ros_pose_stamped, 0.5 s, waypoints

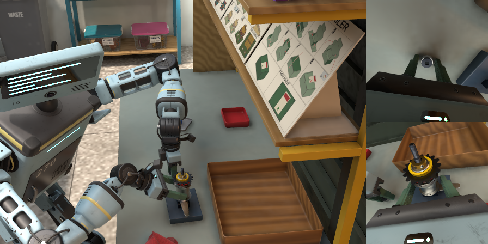R 568 88 88, 62 61 -50, 70 -72 -1, 65. L 458 230 13, 1 0 -100, 69 -72 1, 40. Base. Camera 1126 -899 1062, -41 74 -53, 88 47 -1
right_pose: {position: {x: 0.5683, y: 0.0877, z: 0.0879}, orientation: {x: -0.804, y: -0.324, z: -0.461, w: 0.191}}
right_gripper: {position: 0.0650}
left_pose: {position: {x: 0.4577, y: 0.2295, z: 0.0133}, orientation: {x: 0.928, y: 0.371, z: 0.004, w: 0.001}}
left_gripper: {position: 0.0403}
base: {forward: 0.0000, left: 0.0000, turn_left: 0.000}

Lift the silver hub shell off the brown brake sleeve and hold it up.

right_pose: {position: {x: 0.5783, y: 0.0977, z: 0.0790}, orientation: {x: -0.806, y: -0.319, z: -0.462, w: 0.188}}
left_pose: {position: {x: 0.4577, y: 0.2296, z: 0.0132}, orientation: {x: 0.928, y: 0.372, z: 0.003, w: 0.001}}
base: {forward: -0.0001, left: 0.0000, turn_left: 0.000}
